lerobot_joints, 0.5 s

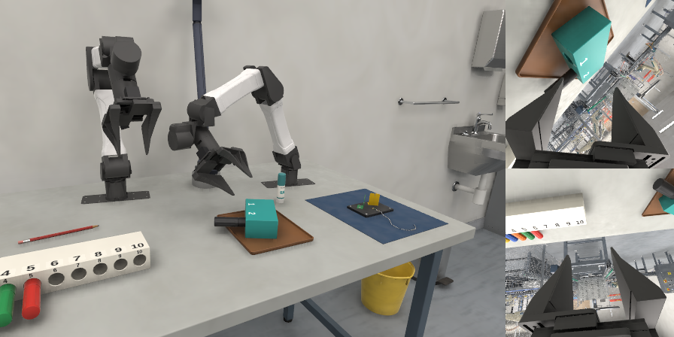R joints 10 -19 103 59 89 -5, 338 -250 218, 59 13 -80, -25 97 -3, 60. L joints 70 26 90 64 145 20, 302 26 105, 77 29 -57, 38 51 77, 75. Camera 1154 -266 421, -89 34 -29, 34 94 5
{"right_j1.pos": 10.2, "right_j2.pos": -19.3, "right_j3.pos": 103.2, "right_j4.pos": 59.1, "right_j5.pos": 88.7, "right_j6.pos": -4.7, "right_grip.pos": 80, "left_j1.pos": 69.6, "left_j2.pos": 26.0, "left_j3.pos": 90.0, "left_j4.pos": 64.0, "left_j5.pos": 145.1, "left_j6.pos": 20.3, "left_grip.pos": 100}

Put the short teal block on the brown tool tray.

{"right_j1.pos": 10.2, "right_j2.pos": -19.3, "right_j3.pos": 103.2, "right_j4.pos": 59.1, "right_j5.pos": 88.7, "right_j6.pos": -4.7, "right_grip.pos": 80, "left_j1.pos": 73.4, "left_j2.pos": 26.8, "left_j3.pos": 78.3, "left_j4.pos": 79.8, "left_j5.pos": 145.1, "left_j6.pos": 26.8, "left_grip.pos": 100}
